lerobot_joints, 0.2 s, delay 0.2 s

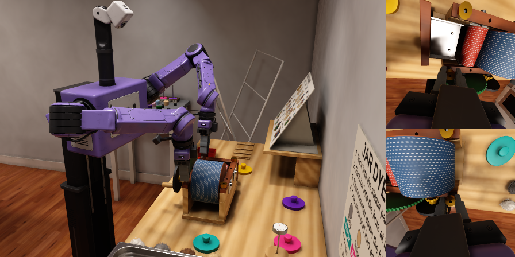R joints 115 46 66 110 -43 -85 60, 463 -128 165, -4 19 -98, 35 -92 -20, 24. L joints 136 38 46 119 -41 -63 87, 430 108 165, 3 -20 -98, 18 -96 20, 22. Torso joints 786. Base. Camera 960 -1078 695, -42 85 -32, 90 44 0
{"right_j1.pos": 115.0, "right_j2.pos": 45.9, "right_j3.pos": 66.0, "right_j4.pos": 109.5, "right_j5.pos": -42.5, "right_j6.pos": -84.6, "right_j7.pos": 60.2, "right_grip.pos": 25, "left_j1.pos": 135.9, "left_j2.pos": 37.8, "left_j3.pos": 45.8, "left_j4.pos": 119.4, "left_j5.pos": -41.0, "left_j6.pos": -63.1, "left_j7.pos": 86.6, "left_grip.pos": 24, "t1.pos": 785.6, "forward.pos": 0.0, "left.pos": 0.0, "turn_left.pos": 0.0}

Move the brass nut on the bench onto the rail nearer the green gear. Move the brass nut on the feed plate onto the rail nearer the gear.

{"right_j1.pos": 114.7, "right_j2.pos": 45.4, "right_j3.pos": 66.1, "right_j4.pos": 109.4, "right_j5.pos": -42.7, "right_j6.pos": -84.0, "right_j7.pos": 60.3, "right_grip.pos": 0, "left_j1.pos": 135.6, "left_j2.pos": 37.8, "left_j3.pos": 45.8, "left_j4.pos": 119.7, "left_j5.pos": -41.3, "left_j6.pos": -62.5, "left_j7.pos": 86.6, "left_grip.pos": 0, "t1.pos": 785.8, "forward.pos": 0.0, "left.pos": 0.0, "turn_left.pos": 0.0}
